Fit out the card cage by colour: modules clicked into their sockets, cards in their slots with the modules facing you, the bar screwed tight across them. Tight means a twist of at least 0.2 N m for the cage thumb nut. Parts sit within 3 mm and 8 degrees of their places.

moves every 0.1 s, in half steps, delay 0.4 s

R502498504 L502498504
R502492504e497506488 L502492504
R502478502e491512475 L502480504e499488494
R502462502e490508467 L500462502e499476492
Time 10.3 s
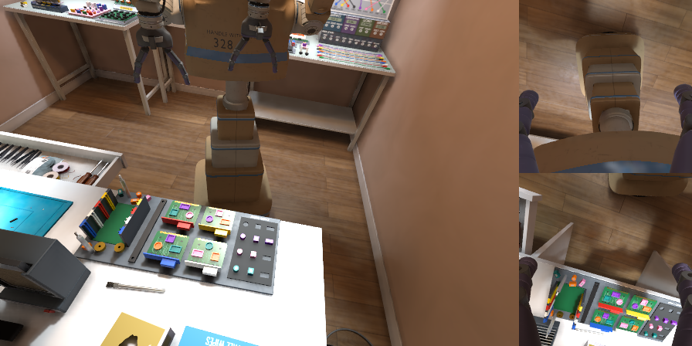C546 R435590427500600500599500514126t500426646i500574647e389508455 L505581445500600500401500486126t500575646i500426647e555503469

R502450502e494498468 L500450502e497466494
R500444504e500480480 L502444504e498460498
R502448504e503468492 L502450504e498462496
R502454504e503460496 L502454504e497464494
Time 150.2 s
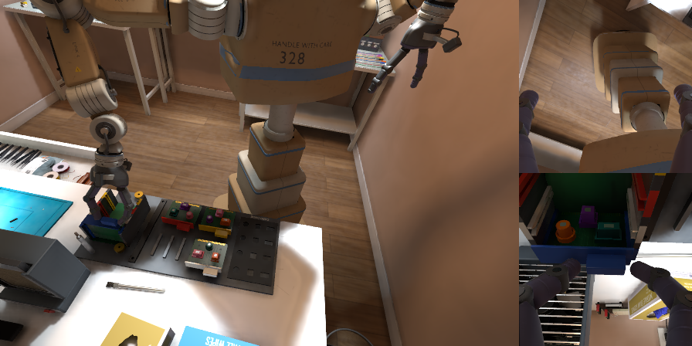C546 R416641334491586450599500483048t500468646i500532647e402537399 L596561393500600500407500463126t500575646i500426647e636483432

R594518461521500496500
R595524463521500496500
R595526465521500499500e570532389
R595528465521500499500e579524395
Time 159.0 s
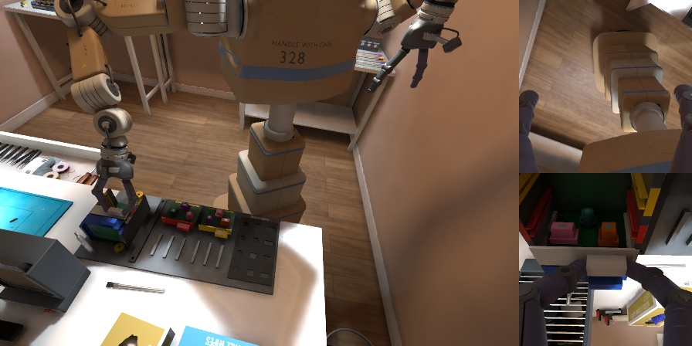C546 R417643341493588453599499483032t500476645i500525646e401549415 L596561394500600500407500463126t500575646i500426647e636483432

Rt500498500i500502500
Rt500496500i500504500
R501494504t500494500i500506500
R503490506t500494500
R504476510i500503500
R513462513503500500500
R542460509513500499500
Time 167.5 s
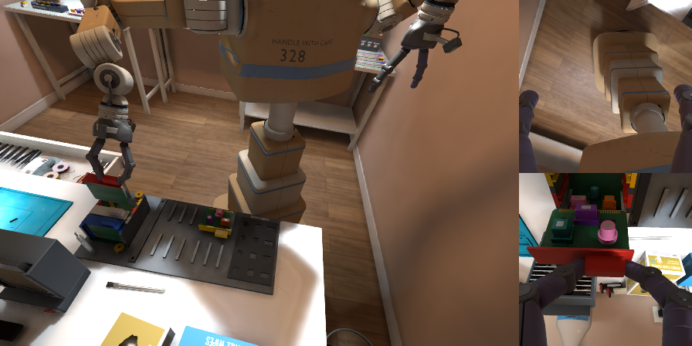C546 R419620349490584447598500482032t500475646i500523646e404549436 L596562393500600500407500463126t500575646i500426647e636482432

hold
R501496501
hold
hold
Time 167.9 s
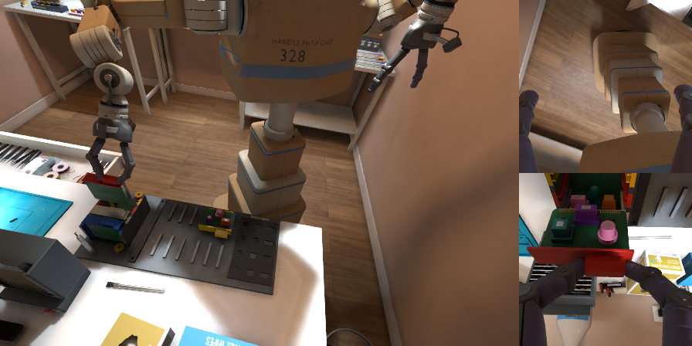C546 R419619349490584447598500482032t500475646i500523646e404549436 L596561394500600500407500463126t500575646i500426647e636482432

R501512504500498500500
R503526506497498500500
R501530504497498500500e508518509
R501530504e501500499
R500540503e497494489
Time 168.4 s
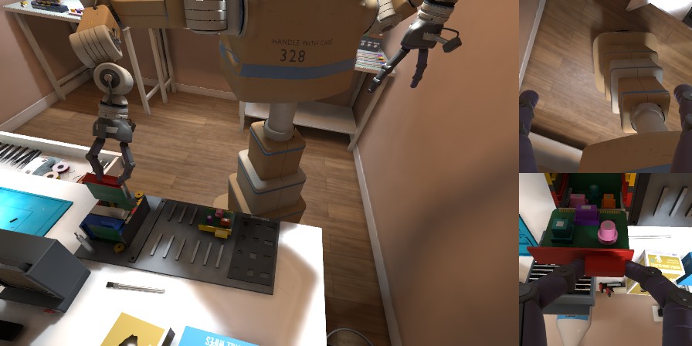C546 R419619349490584447598500482032t500475646i500523646e404549435 L596561394500600500407500463126t500575646i500426647e636482432

R500550503e500508492
R501556504
R501554504
R501544504
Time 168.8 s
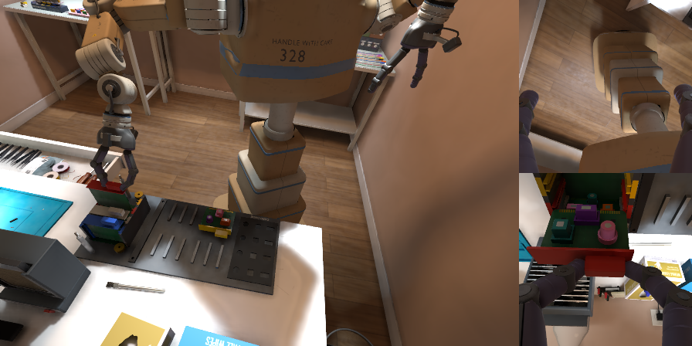C546 R419627349491584446599500483032t500475646i500523646e405551436 L596561394500600500407500463126t500575646i500426647e636482432

R500532503
R500522503
R501512504
R501504504
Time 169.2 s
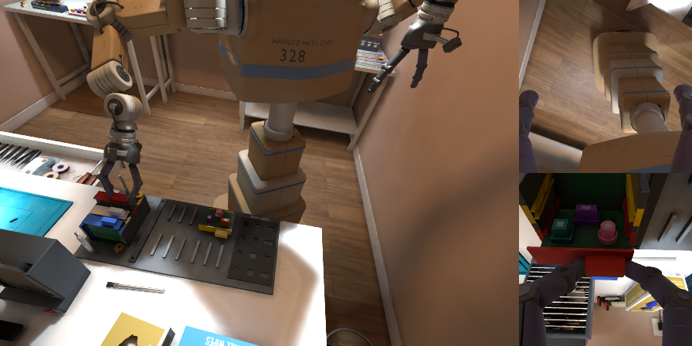C546 R419639349491584446599500483032t500475646i500524646e406556436 L596561394500600500407500463126t500575646i500426647e636482432

hold
hold
hold
R501496504t500508498i500488497
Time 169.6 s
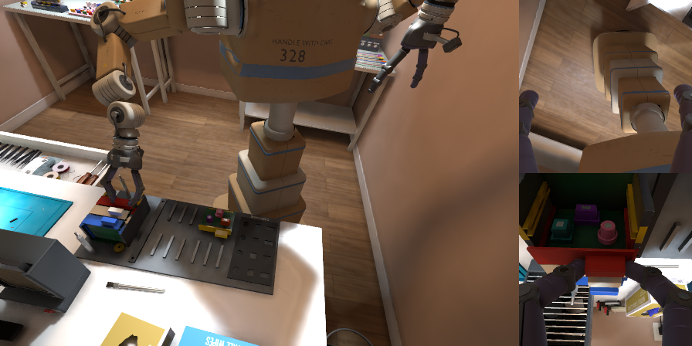C546 R419643349491584446599500483032t500475646i500524646e407559435 L596561393500600500407500463126t500575646i500426647e636482432

Rt500500501i500499500
Rt500498500i500502500
R501496504t500496500i500504500
R501494504t500493499i500507499
R501490504i500508500
R503474511t500497500i500505500
R510460516501500501500i500502500e489462500
R542460506510500499500t500501500e472450452
